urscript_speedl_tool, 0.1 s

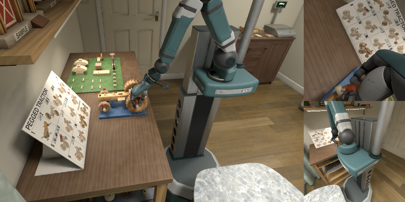R -53 599 804, -12 97 21, -89 -1 -46, 11, tips 15 29 124, 15 65 126, 6 43 74. Base. Camera 1560, 3 59 80, 100 -4 0

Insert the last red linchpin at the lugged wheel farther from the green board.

speedl(in_tool([-0.004, 0.000, -0.007, 0.08, 0.12, 0.16]), a=5)
rq_move(227)
set_thumb([0.000, 0.000, 0.000])
set_index([0.000, 0.000, 0.000])
set_middle([0.000, 0.000, 0.000])
set_base([0.000, 0.000, 0.00])
